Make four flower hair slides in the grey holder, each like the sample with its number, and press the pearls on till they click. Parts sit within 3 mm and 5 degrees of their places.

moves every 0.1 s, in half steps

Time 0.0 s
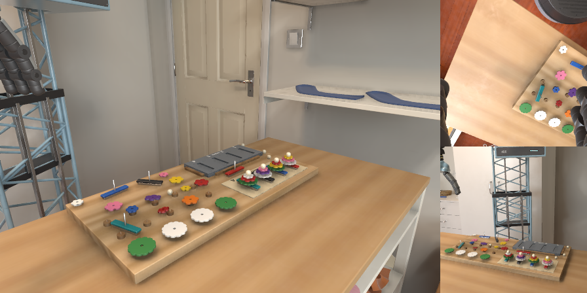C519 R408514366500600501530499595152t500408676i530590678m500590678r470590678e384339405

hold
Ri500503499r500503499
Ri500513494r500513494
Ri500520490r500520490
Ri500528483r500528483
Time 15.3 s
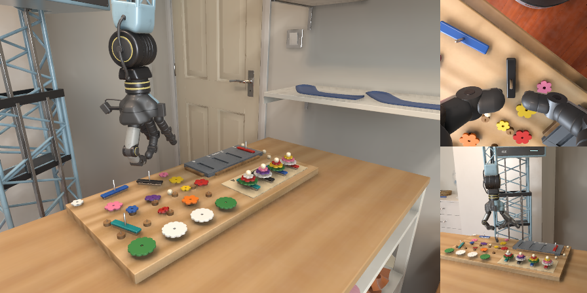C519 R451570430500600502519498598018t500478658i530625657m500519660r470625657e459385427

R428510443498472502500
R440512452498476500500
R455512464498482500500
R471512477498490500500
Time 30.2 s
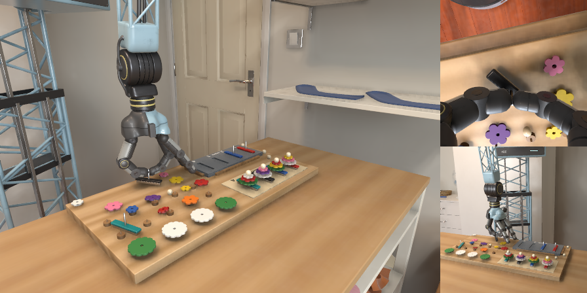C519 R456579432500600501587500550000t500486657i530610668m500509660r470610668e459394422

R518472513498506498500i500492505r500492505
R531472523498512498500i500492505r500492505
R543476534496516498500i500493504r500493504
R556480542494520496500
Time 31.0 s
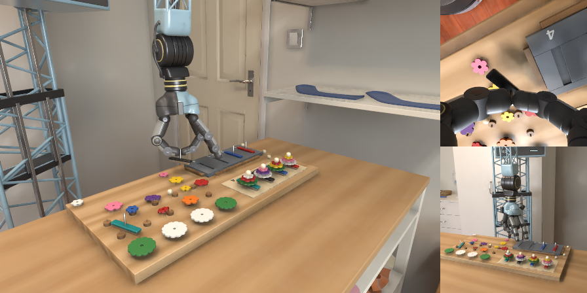C519 R478570447503600494597498524000t500486657i530599675m500509660r470599675e472386450

R570498551492524498500e538502612
R564502546492524496500e536506619
R556504544494520498500
R553504540494518498500
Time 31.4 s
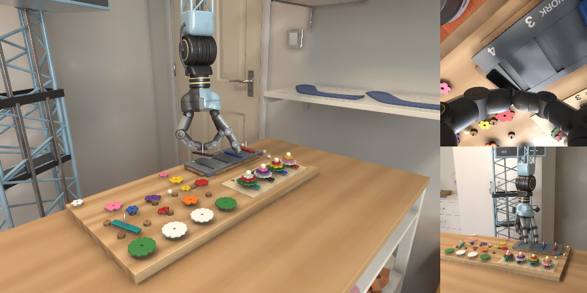C519 R491571457503599488600498507000t500486657i530598675m500509660r470598675e479387475

R551508536494518498500
R549512536494518498500
R543516532494514500500
R529516523496508500500e505534574
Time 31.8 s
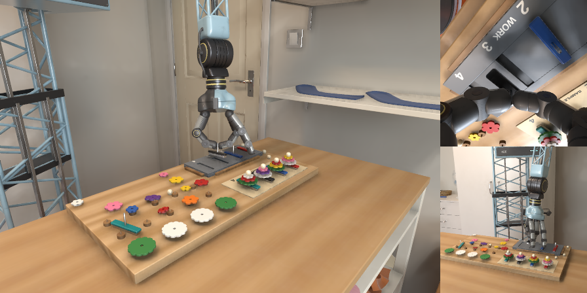C519 R502573465502599484600497494000t500486657i530598675m500509660r470598675e482394502

R514514511498504498500e503522526
R504508498e502510504
Re500502496
Re500498494
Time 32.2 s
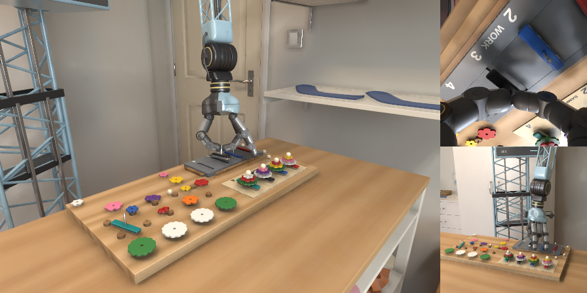C519 R504575466502599483600496492000t500486657i530598675m500509660r470598675e483397506

Re500498496
Re500498498
Re500500498
Re500500496
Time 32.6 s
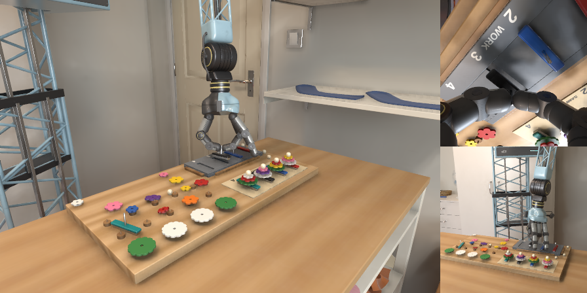C519 R504575466502599483600496492000t500486657i530598675m500509660r470598675e483397506

R498500498
R498500498
hold
hold
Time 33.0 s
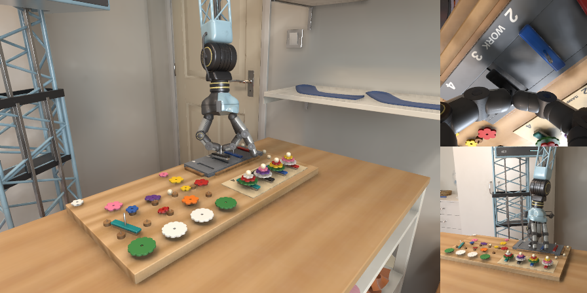C519 R504575466502599483600496492000t500486657i530598675m500509660r470598675e483396505

R498504500500498500500
R498508500502494500500
R498510500
R500508500
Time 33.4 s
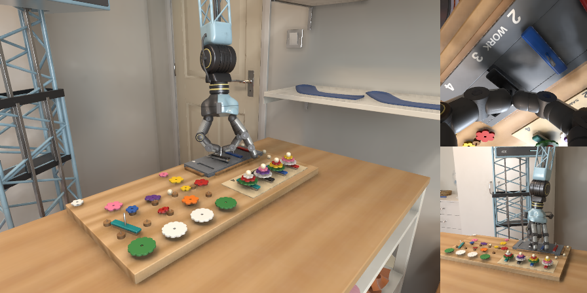C519 R503577466503599484600496495000t500486657i530598675m500509660r470598675e483397502

R500504506
R500502508
R496504504504500496500
R494504498508500492500
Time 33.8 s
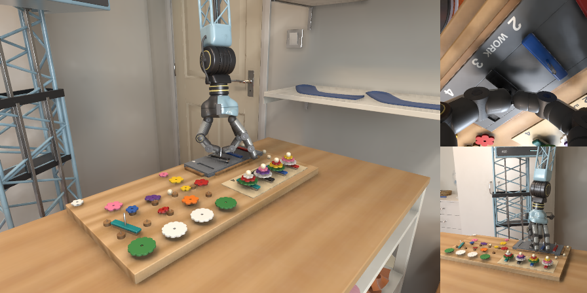C519 R503578468504599485600496495000t500486657i530598675m500509660r470598675e483397498

R494502494510500492500
R494502496514500493500e485492367
R496504498518500493500
R498504494518500497500
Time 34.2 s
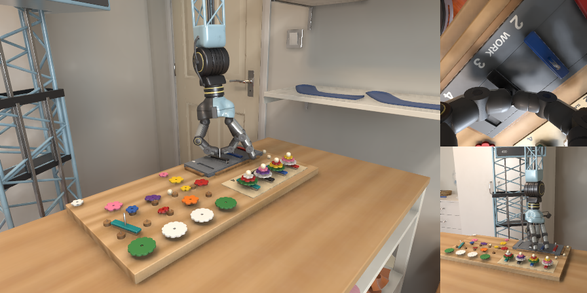C519 R503578467509599494599490494000t500486657i530598675m500509660r470598675e480395471

R500506492514500503500
R502504498508500504500
R502502502504500502500
hold
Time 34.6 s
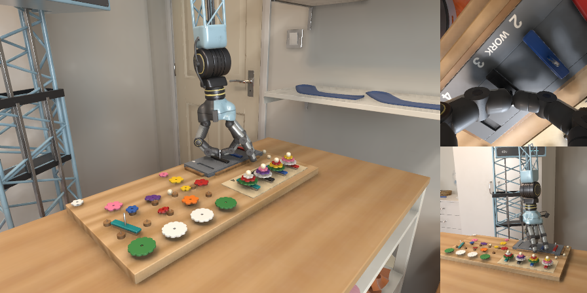C519 R503579466508600501600492494000t500486657i530598675m500509660r470598675e479396465

hold
R500500500t500501500m500497499
Rt500501500m500499500
Rt500499500m500501500
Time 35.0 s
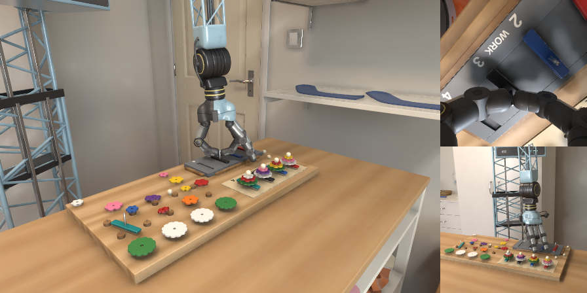C519 R503579466508600501599492494000t500486657i530598675m500509660r470598675e479396465

hold
Rt500498500m500501500
Rm500501500
Rt500494500i500502499m500506500r500502499
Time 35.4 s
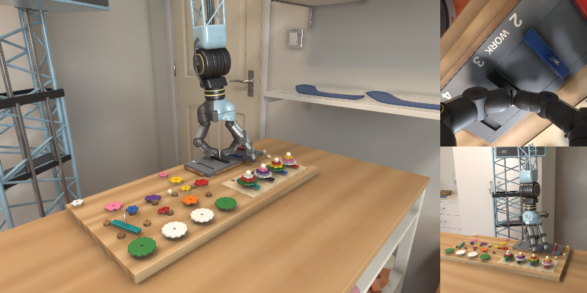C519 R503579466508600501599492494003t500484657i530598675m500511660r470598675e479396465

Rt500492500i500514492m500509500r500514492
Rt500494500i500520487r500520487
Rt500498500i500519487r500519487
Ri500512491r500512491
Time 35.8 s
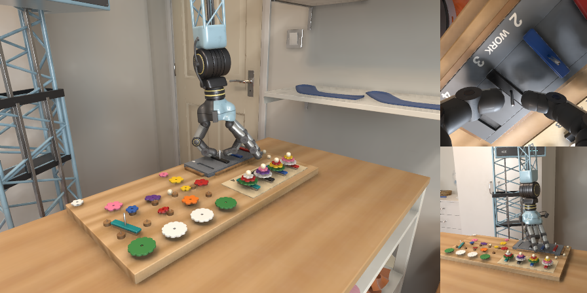C519 R503579466508600501599492494018t500478657i530615665m500519660r470615665e479396465

Ri500508493r500508493
R500494500t500500501i500505496r500505496
R498484500
R496474494500502500500i500502498r500502498
